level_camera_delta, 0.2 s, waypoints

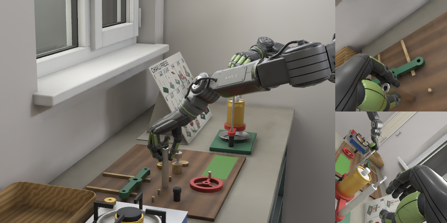R 276 382 1955, -44 81 -40, -36 -56 -74, 30, tips 15 25 124, 21 70 125, 4 69 125, -12 70 122, -28 72 109. L 4 484 1382, 0 100 -1, 99 0 -13, 9, tips 15 -33 125, 24 -57 125, 6 -59 126, -10 -40 63, -21 -39 57. Base. Camera 588, 1 25 97, 100 -2 0

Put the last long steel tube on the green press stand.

R500500500500500500501t500500500i500500500m500500500r500500500l500500500 L501487500500500500491t501490497i499504499m499507497r500500498l501499498 B500500500
